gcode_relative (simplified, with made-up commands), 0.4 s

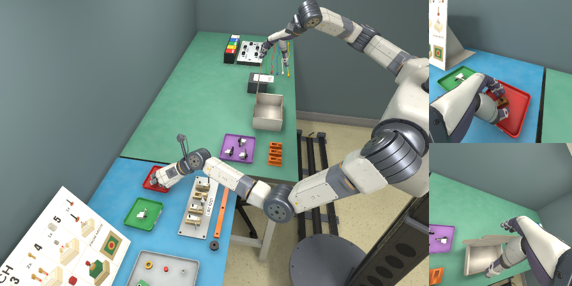R 599 -126 374, 0 0 -100, 100 0 0, 96, tips 15 -12 123, 21 106 124, 4 106 125, -13 107 122, -28 104 102. L 725 427 28, 56 -14 -81, -26 -96 -2, 33, tips 15 -23 124, 24 -71 125, 6 -71 126, -10 -41 62, -22 -39 56. Camera 81 846 886, 48 -56 -67, -76 -66 0

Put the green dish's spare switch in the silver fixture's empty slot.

T2 G91 G1 X-1.9 Y0.8 Z12.2 A0.0 B0.0 C0.0 S33.6
T2 M100 (middle) 0.0 0.5 -1.0
T2 M100 (ring) 0.1 0.2 1.3
T2 M100 (little) 0.9 -0.1 1.3
